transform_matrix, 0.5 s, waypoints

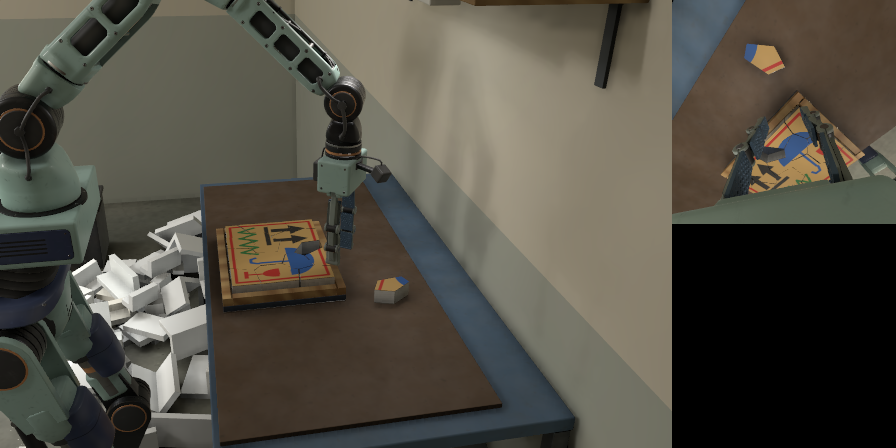R 552 -85 103, -1 0 -100, -54 -84 1, 58. Base. Camera 320 -1149 683, 18 88 -44, 98 -20 1
matrix: 0.841 -0.541 -0.015 0.552 -0.541 -0.841 0.002 -0.085 -0.014 0.006 -1.000 0.103; gripper: 0.058
base: 0.000 0.000 0.000

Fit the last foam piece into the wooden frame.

matrix: 0.994 0.110 -0.006 0.637 0.110 -0.994 -0.001 -0.135 -0.006 0.000 -1.000 0.078; gripper: 0.059
